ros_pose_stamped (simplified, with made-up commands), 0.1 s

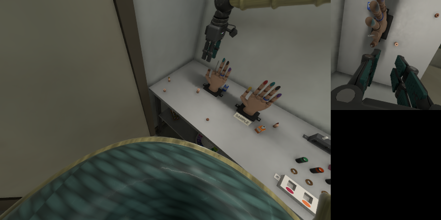R 758 60 1003, 2 -2 -100, -93 37 -3, 34. Camera 115 30 1367, 51 23 -83, 41 -91 0
pose: {position: {x: 0.7581, y: 0.0604, z: 1.0032}, orientation: {x: -0.560, y: 0.828, z: -0.013, w: 0.004}}
gripper: {position: 0.0337}

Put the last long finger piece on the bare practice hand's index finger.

pose: {position: {x: 0.7416, y: 0.0777, z: 0.9540}, orientation: {x: -0.560, y: 0.828, z: -0.007, w: 0.002}}
gripper: {position: 0.0365}
